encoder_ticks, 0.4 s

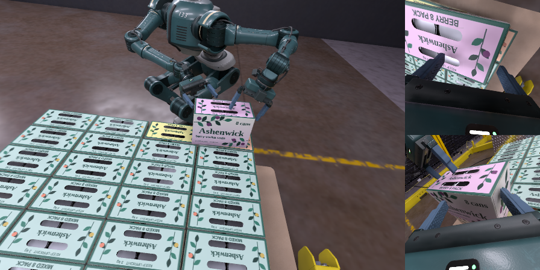R joints 72 -24 -105 82 -5 -24 -87, 253 400 598, 10 97 -22, 98 -13 -15, 110. L joints 84 132 -85 109 110 -77 -158, 188 571 613, 29 -17 -94, -67 66 -33, 110. Torso joints 16. Camera 789 952 1072, -53 -53 -66, -76 65 9
2862,1780,855,2978,1992,1772,1058,110,3003,3552,1077,3291,3300,1172,246,110,16

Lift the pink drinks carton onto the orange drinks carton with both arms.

2859,1778,856,2965,1989,1825,1060,110,3001,3558,1103,3261,3316,1138,220,110,16
